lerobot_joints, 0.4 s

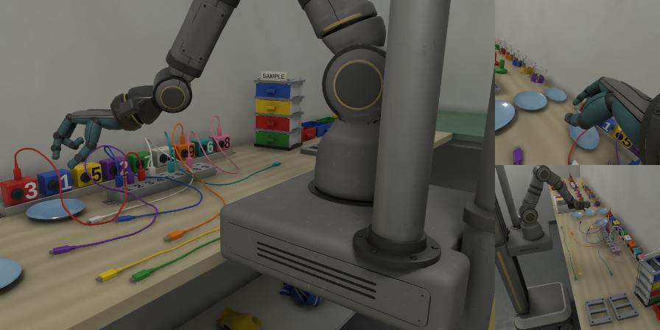R joints -14 22 4 127 -36 -36 45, 485 234 142, 18 52 -83, 88 28 37, 11, tips 13 23 104, 13 56 105, 5 36 62. Torso joints 535. Base. Camera -211 587 326, 62 -74 -26, -77 -64 0
{"j1.pos": -13.9, "j2.pos": 22.4, "j3.pos": 3.7, "j4.pos": 127.2, "j5.pos": -36.0, "j6.pos": -36.4, "j7.pos": 45.3, "grip.pos": 13, "thumb_x.pos": 13.0, "thumb_y.pos": 22.8, "thumb_z.pos": 104.1, "index_x.pos": 13.2, "index_y.pos": 56.1, "index_z.pos": 105.3, "middle_x.pos": 5.2, "middle_y.pos": 36.5, "middle_z.pos": 62.3, "t1.pos": 535.2, "forward.pos": 0.0, "left.pos": 0.0, "turn_left.pos": 0.0}

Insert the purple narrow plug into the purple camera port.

{"j1.pos": -18.2, "j2.pos": 28.7, "j3.pos": 8.9, "j4.pos": 137.1, "j5.pos": -6.0, "j6.pos": -51.3, "j7.pos": 50.1, "grip.pos": 14, "thumb_x.pos": 13.2, "thumb_y.pos": 22.8, "thumb_z.pos": 104.0, "index_x.pos": 13.2, "index_y.pos": 56.2, "index_z.pos": 105.3, "middle_x.pos": 5.4, "middle_y.pos": 36.5, "middle_z.pos": 61.6, "t1.pos": 535.2, "forward.pos": 0.0, "left.pos": -0.1, "turn_left.pos": 0.0}
